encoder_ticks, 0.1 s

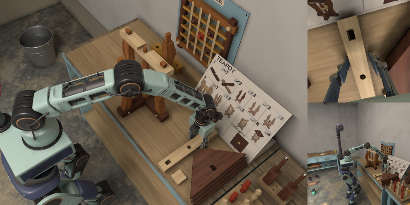R joints 31 65 2 67 -2 48 151, 574 -310 38, 0 0 -100, 1 -100 0, 60. Torso joints 349. Base. Camera -1 -705 1247, 37 46 -81, 79 -61 1
2397,2787,2070,2808,2020,2594,3771,60,349,0,0,2048

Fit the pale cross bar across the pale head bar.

2397,2787,2070,2807,2020,2595,3771,20,349,0,0,2048
